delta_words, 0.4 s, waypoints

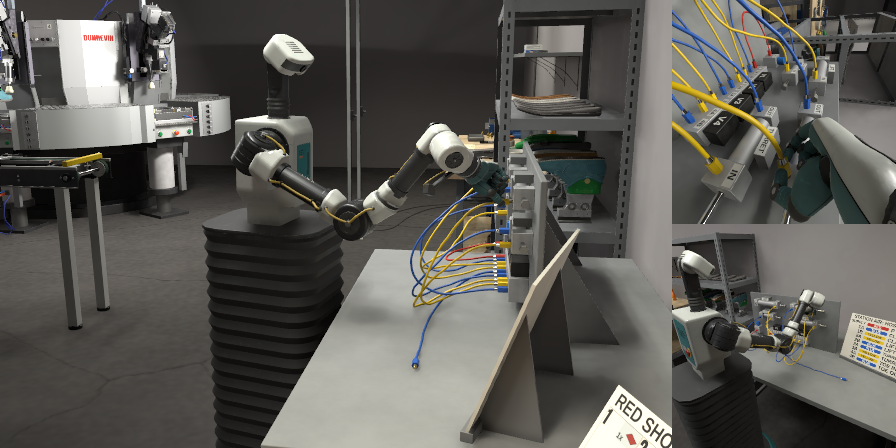R 412 347 1703, 74 66 -15, 20 0 98, 3, tips 19 34 107, 19 58 108, 6 45 63, -10 43 56, -22 42 51. Base. Camera 651, 0 22 97, 100 1 0

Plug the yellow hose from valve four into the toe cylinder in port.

R right 10 up 2 near 2 tipaway 0 close 3t501522487i504480486m500500499r499500500l501499500 B500500500
